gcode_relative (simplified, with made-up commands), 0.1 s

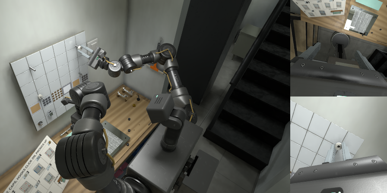R 703 -194 649, 96 14 24, -4 -76 65, 21. L 364 133 565, 0 0 -100, 0 -100 0, 110. Base. Camera -54 507 1315, 31 -64 -70, -84 -53 12

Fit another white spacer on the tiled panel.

T1 G91 G1 X11.0 Y-0.5 Z-0.2 A0.0 B0.0 C0.0 S11.4
